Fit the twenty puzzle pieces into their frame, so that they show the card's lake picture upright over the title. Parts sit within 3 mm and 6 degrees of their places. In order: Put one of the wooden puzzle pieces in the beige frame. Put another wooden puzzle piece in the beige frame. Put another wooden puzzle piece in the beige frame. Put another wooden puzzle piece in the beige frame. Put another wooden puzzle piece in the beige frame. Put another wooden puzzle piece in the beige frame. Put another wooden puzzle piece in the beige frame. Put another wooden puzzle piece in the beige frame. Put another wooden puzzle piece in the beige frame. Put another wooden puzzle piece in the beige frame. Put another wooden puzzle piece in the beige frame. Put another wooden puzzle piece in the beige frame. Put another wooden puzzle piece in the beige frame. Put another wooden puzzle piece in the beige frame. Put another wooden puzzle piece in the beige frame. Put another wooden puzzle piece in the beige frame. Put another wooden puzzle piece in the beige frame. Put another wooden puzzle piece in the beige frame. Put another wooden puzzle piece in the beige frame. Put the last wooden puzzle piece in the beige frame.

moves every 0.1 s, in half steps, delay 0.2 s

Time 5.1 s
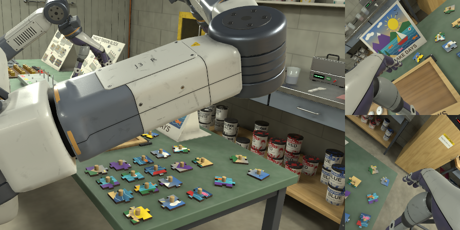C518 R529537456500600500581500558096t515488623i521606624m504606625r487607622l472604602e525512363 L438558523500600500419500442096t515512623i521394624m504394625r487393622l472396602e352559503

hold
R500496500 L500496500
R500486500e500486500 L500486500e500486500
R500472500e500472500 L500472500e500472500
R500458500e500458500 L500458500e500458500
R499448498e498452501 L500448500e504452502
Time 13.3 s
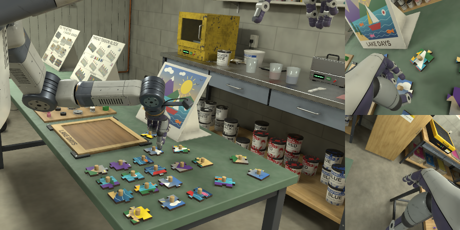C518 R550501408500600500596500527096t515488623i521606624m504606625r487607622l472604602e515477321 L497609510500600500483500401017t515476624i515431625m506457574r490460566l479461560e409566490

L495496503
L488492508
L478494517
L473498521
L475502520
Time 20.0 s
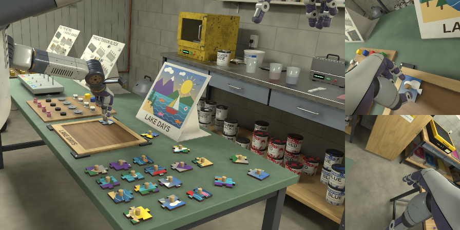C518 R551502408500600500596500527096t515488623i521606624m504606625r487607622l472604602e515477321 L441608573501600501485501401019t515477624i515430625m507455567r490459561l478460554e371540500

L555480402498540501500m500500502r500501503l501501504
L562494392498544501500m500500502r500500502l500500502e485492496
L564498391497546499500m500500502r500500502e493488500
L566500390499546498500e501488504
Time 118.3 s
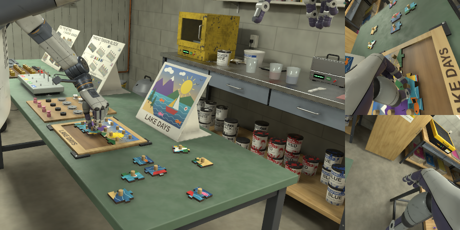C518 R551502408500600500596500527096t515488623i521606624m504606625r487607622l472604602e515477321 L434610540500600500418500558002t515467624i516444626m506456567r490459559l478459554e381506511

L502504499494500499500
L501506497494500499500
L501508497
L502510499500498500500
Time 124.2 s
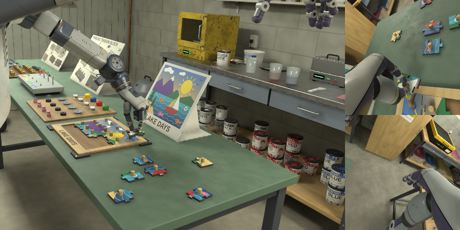C518 R550502408500600500596500527096t515488623i521606624m504606625r487607622l472604602e515477321 L467603526500600501406500533000t515463624i516441625m507456565r490459557l478459552e382506511

L398516514500478500500
L426526509500484500500t502490497r500498499
L456532506500490500500
L481530503
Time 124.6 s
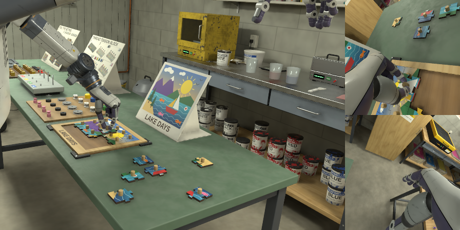C518 R550501408500600500596500527096t515488623i521606624m504606625r487607622l472604602e515477321 L445605529500600500402500518000t515463624i516441625m507455563r490458556l478458551e370501507

L495520503
hold
L500502500
hold
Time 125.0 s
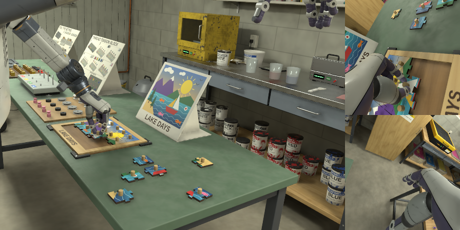C518 R551502408500600500596500527096t515488623i521606624m504606625r487607622l472604602e515477321 L441610530500600500401500515000t516463624i516441625m507455563r490457556l478458551e370502507

hold
L501502497497498499500
L501504497494496499500
L499506498
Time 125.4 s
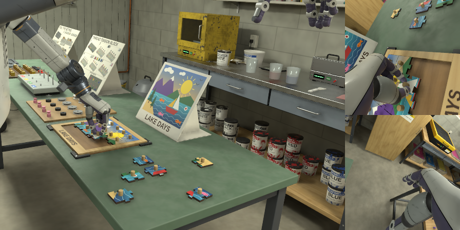C518 R550501408500600500596500527096t515488623i521606624m504606625r487607622l472604602e515477321 L441610530500600500401500515000t516463624i516441625m507455563r490457556l478458551e370503507

L498508501
L501508502499500498500
L501508502
L500506500
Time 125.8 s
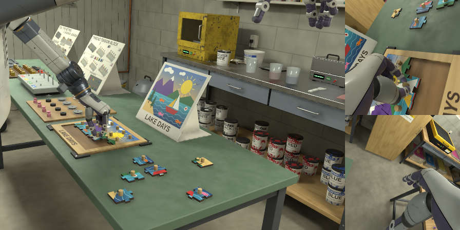C518 R550502408500600500596500527096t515488623i521606624m504606625r487607622l472604602e515477321 L441611529501600498401501513000t516463624i516441625m507455563r490457556l478458551e370503507

hold
hold
L500500500
hold
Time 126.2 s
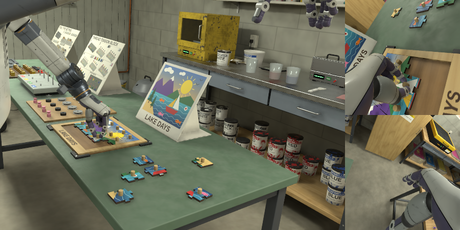C518 R550502408500600500596500527096t515488623i521606624m504606625r487607622l472604602e515477321 L441612529501600497401502513000t516463624i516441625m507455563r490457556l478458551e371504507

Lt501495498i501505498
L500502500t501500500i500501500
Lt500502500i500498500
L500502500t500504500i500496500
L502494499t500512500i500490500m500500502r500501502l500501501
L502480499t500514500i499491500m500500504r500504503l501502505
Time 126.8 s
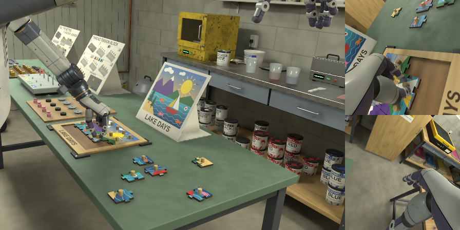C518 R550501408500600500596500527096t515488623i521606624m504606625r487607622l472604602e515477321 L441612529501600497401502513002t516465624i516439625m507455563r490457556l478458551e371504508

L508464487503504501500t500509500i499495500m500500506r500501505l500501503
L519454468503508501500t499502500i499499500m500500506r500501503l501502503
L536458442501514502500m500500505r500499505l501502503
L549474419500520500500m500501504
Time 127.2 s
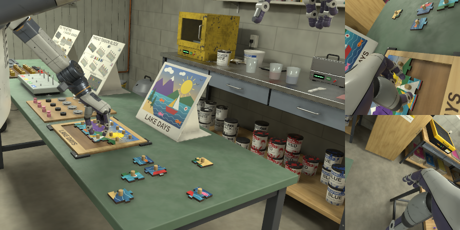C518 R550502408500600500596500527096t515488623i521606624m504606625r487607622l472604602e515477321 L442608528501600498401501515019t515477624i516430625m507455568r490459560l478460555e369501506

L557490406500526500500m499501503r500499503
L562498402500526500500r500500502l500500501e532510515
L562500402500526500500l500500501e539518515
L561498401500526500500r500501501e545524516
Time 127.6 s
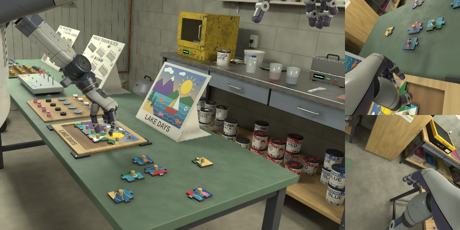C518 R550501407500600500596500527096t515488623i521606624m504606625r487607622l472604602e515477321 L451603514501600499404501527018t515476624i515430625m506456573r490459564l479462558e372498507

L558500397501526502500r500501501l500499501e545532516
L564498399502526499500
L562502400502526499500
L561504401500526500500
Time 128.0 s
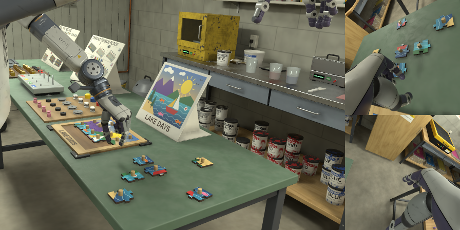C518 R550501408500600500596500527096t515488623i521606624m504606625r487607622l472604602e515477321 L465603491500600499411500546018t515476624i515430625m506457574r490460566l479461559e382505511

L553512411500524500500
L544520429500518500500
L530526451500512500500
L514524478500506500500
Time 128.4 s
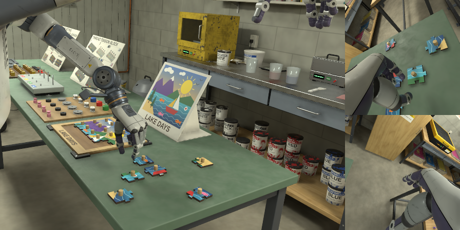C518 R551502408500600500596500527096t515488623i521606624m504606625r487607622l472604602e515477321 L476604473500600500420500561018t515476624i515430625m506457574r490460566l479461559e394516513

L503518493
hold
hold
L500500500
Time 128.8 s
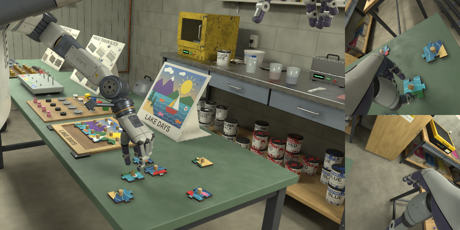C518 R551502408500600500596500527096t515488623i521606624m504606625r487607622l472604602e515477321 L479609468500600500423500564018t515476624i515430625m506457574r490460566l479461559e397519513

hold
L500502500t500495500i500505500
L500510500
L502520499t500496500i500505500
L502524499t500496500i500505500
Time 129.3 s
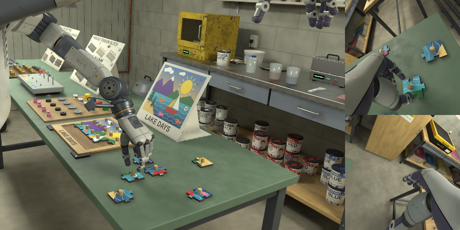C518 R551502408500600500596500527096t515488623i521606624m504606625r487607622l472604602e515477321 L479609468500600500423500564014t515474624i515433626m506457574r490460566l479461559e398520513

L502522499t500496500i500505500
L500514500i500506500
Lt500496500i500506500
Lt500496500i501506500
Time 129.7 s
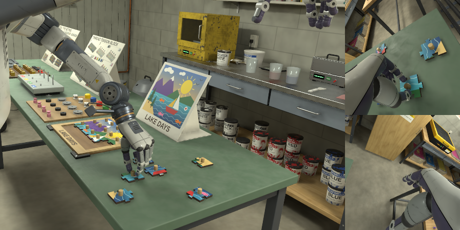C518 R551502408500600500596500527096t515488623i521606624m504606625r487607622l472604602e515477321 L480613468500600500423500564006t515469624i516439626m506457574r490460566l479461559e399522513

Lt500501500i501507499
Li501509499
Lt501494499i501507498
L498502501t501488497i501508497m500500498r500500498l500500498
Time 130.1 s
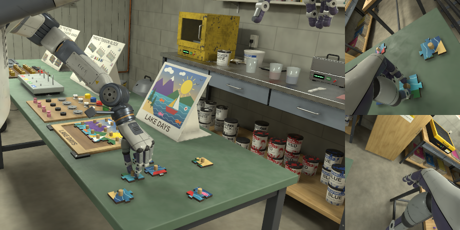C518 R550501408500600500596500527096t515488623i521606624m504606625r487607622l472604602e515477321 L480613468500600500423500564004t515468625i516442627m506457574r490460566l479461559e399522513

L498492501t501485496i502510495m501500497r500500497l501500497
L497478502500502500500m501500497
L493460512500510500500i502510495m500500497r500500497l501499497
L483450528500524500500t501491498i501508497m500500497r500500497
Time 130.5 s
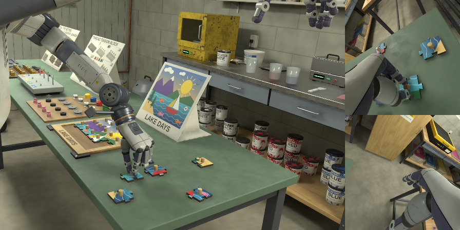C518 R551502408500600500596500527096t515488623i521606624m504606625r487607622l472604602e515477321 L479613468500600500423500564001t515468625i516446626m506456572r490460564l479461557e399521513

L473456545500540500500t501495499i501505498m500500497r500500497l500500498
L464472561500554500500i501506498m500500497l500499498
L457486572500564500500t501492498i501508497m500500497r499499498
L455496579498570501500t501491497i501509497
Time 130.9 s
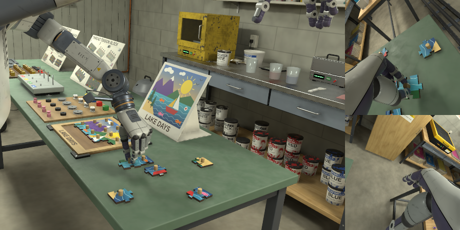C518 R550502408500600500596500527096t515488623i521606624m504606625r487607622l472604602e515477321 L476605473500600500433500574001t514466625i516444626m506456568r491460561l479460554e394516513

L451500584498576501500t502490497i502510497m500499498r500499498l500499498
L449500585498578501500t502489497i502511496m500499498r500499498
L449500585500576500500i502512496m500499498r500499498
L450502587501576502500
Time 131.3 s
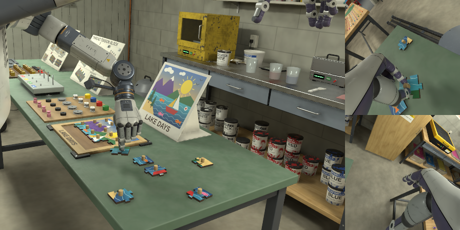C518 R551502408500600500596500527096t515488623i521606624m504606625r487607622l472604602e515477321 L465603490501600500481500598001t515466624i516444626m506456565r490459558l479459552e394515513

L449504585501576502500t501488496m500500499r500499499e527510501
L449506585501574502500e524508500
L454512577502568503500e524508500
L464524561502552503500
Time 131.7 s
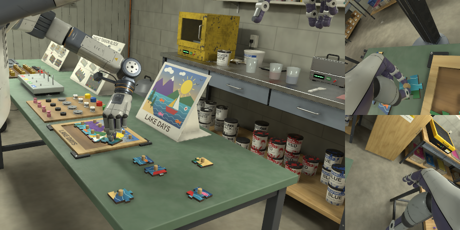C518 R550501408500600500596500527096t515488623i521606624m504606625r487607622l472604602e515477321 L455603507501600499533501594001t515466624i516445626m507455563r490458557l478458551e398517514

L476532540504536502500
L487532521503518501500
L496524508t502490497i502511496
L500514500501502502500t501493498i501507497
